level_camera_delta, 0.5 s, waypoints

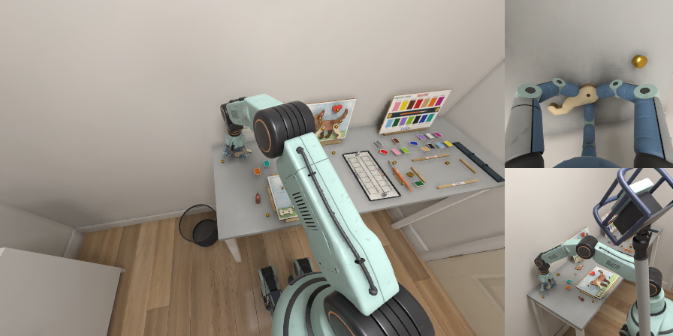R -76 660 552, 0 100 0, -79 0 61, 29, tips 0 -24 133, 18 11 132, -19 12 133. Base. Camera 665, 0 81 58, 100 0 0

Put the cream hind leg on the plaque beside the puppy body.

R507447495500501500485t500503499i498499499m503497498 B500500500
